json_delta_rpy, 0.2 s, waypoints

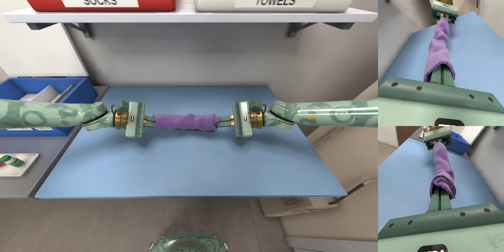R 503 -86 890, 15 92 -36, 86 6 52, 3. L 502 86 890, 17 -92 -36, -86 4 -51, 4. Base. Head 0 50. Camera 205 0 1230, 64 0 -77, 0 -100 0

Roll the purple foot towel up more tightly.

{"right": {"position": {"x": 29.7, "y": 0.7, "z": -26.1}, "rotation": {"roll": -8.0, "pitch": 1.0, "yaw": -0.1}, "grip": 0.00}, "left": {"position": {"x": 29.7, "y": -0.7, "z": -26.1}, "rotation": {"roll": 8.0, "pitch": 1.5, "yaw": 0.1}, "grip": 0.00}, "base": {"forward": 0.1, "left": 0.0, "turn_left": 0.0}}
